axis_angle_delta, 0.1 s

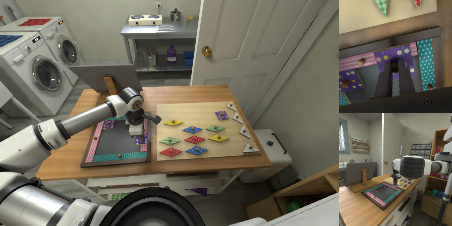R 620 2 890, 0 0 -100, -98 21 0, 11. Base. Camera 246 -22 1432, 65 -19 -74, -28 -96 0

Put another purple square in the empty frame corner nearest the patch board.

position: -0.6 3.2 -0.4; rotation: 0.90 0.43 0.07 0.3; gripper: 0.0
